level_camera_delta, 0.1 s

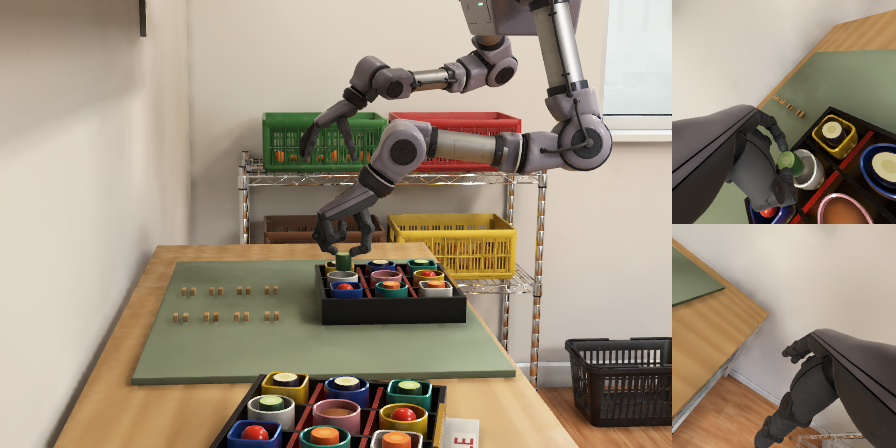R -14 287 2244, 0 100 0, -100 0 -7, 96, tips 15 -12 123, 26 105 124, 5 106 125, -16 106 122, -40 102 103. L 11 378 1588, 0 100 0, 98 0 -19, 12, tips 15 -26 109, 22 -62 110, 5 -45 63, -12 -43 56, -27 -39 51. Base. Camera 478, 0 20 98, 100 0 0

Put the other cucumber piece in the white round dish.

R500500500500500500500 L500505502500500500488t501493498i499507497m500500500r500500500l500499499 B500500500
